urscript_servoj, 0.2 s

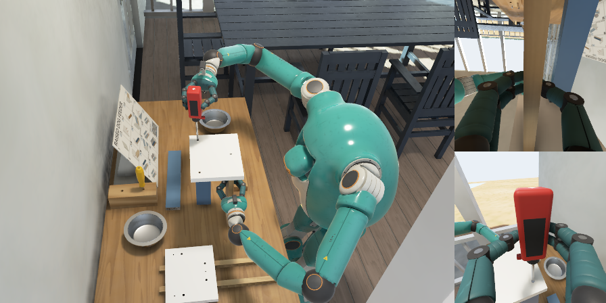R joints 82 76 -45 105 -42 35 -126, 510 -73 519, 32 93 -17, 95 -32 0, 35, tips 0 -23 143, 12 29 148, -12 29 147. L joints 49 60 -56 109 -13 35 -16, 397 14 233, 0 -100 1, 100 0 0, 11, tips 0 15 145, 12 -14 146, -12 -13 146. Torso joints 473. Base. Camera 561 966 1283, -11 -72 -68, -99 12 4
servoj([1.4384, 1.3179, -0.7842, 1.8327, -0.7340, 0.6024, -2.1940]) # right
rq_move(184) # right
set_thumb([0.000, -0.023, 0.143]) # right
set_index([0.012, 0.029, 0.148]) # right
set_middle([-0.012, 0.029, 0.147]) # right
servoj([0.8544, 1.0401, -0.9841, 1.8995, -0.2227, 0.6053, -0.2727]) # left
rq_move(232) # left
set_thumb([0.000, 0.015, 0.145]) # left
set_index([0.012, -0.014, 0.146]) # left
set_middle([-0.012, -0.013, 0.146]) # left
set_torso([0.473])
set_base([0.000, 0.000, 0.0000])

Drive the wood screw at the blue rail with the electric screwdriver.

servoj([1.4814, 1.3234, -0.7870, 1.8185, -0.7444, 0.6125, -2.1539]) # right
rq_move(215) # right
set_thumb([0.000, 0.012, 0.125]) # right
set_index([0.012, -0.004, 0.133]) # right
set_middle([-0.012, -0.005, 0.134]) # right
servoj([0.8490, 1.0400, -0.9822, 1.9036, -0.2212, 0.5992, -0.2757]) # left
rq_move(254) # left
set_thumb([0.000, -0.022, 0.121]) # left
set_index([0.012, 0.015, 0.131]) # left
set_middle([-0.012, 0.015, 0.132]) # left
